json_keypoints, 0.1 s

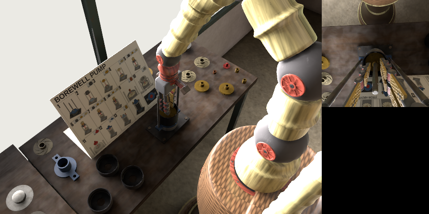R 436 -112 136, -1 0 -100, 16 99 0, 29. Base. Camera 82 470 1060, 33 -49 -81, -84 -55 -1
{"arm": {"points": [436.8, -112.8, 256.0, 432.1, -136.6, 136.0, 439.8, -88.3, 136.1]}, "base": [0.0, 0.0, 0.000]}

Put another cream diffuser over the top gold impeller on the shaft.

{"arm": {"points": [436.8, -113.4, 300.6, 432.1, -137.2, 180.6, 439.8, -88.8, 180.7]}}
